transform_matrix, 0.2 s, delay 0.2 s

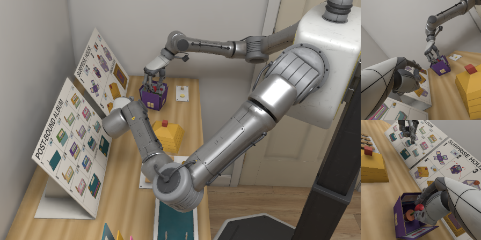R 702 -86 89, 1 4 -100, 47 88 4, 13, tips 16 34 134, 26 62 136, 7 64 135, -11 46 60. L 633 194 133, 28 -42 -86, -48 72 -51, 0, tips 27 -85 102, 31 -119 131, 5 -43 70, -11 -41 64. Base. Camera -61 1054 975, 38 -70 -61, -85 -52 6
right matrix: -0.885 0.465 0.015 0.702 0.465 0.884 0.039 -0.086 0.005 0.042 -0.999 0.089; gripper: 0.013; thumb: 0.016 0.034 0.134; index: 0.026 0.062 0.136; middle: 0.007 0.064 0.135; ring: -0.011 0.046 0.060
left matrix: -0.832 -0.478 0.282 0.633 -0.555 0.716 -0.424 0.194 0.001 -0.509 -0.861 0.133; gripper: 0.000; thumb: 0.027 -0.085 0.102; index: 0.031 -0.119 0.131; middle: 0.005 -0.043 0.070; ring: -0.011 -0.041 0.064
base: 0.000 0.000 0.000

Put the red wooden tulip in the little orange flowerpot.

right matrix: -0.885 0.465 0.015 0.702 0.465 0.884 0.039 -0.086 0.005 0.041 -0.999 0.087; gripper: 0.000; thumb: 0.014 0.043 0.131; index: 0.025 0.057 0.134; middle: 0.007 0.061 0.134; ring: -0.011 0.045 0.061
left matrix: -0.832 -0.478 0.282 0.633 -0.555 0.715 -0.424 0.194 0.001 -0.510 -0.860 0.133; middle: 0.006 -0.043 0.069
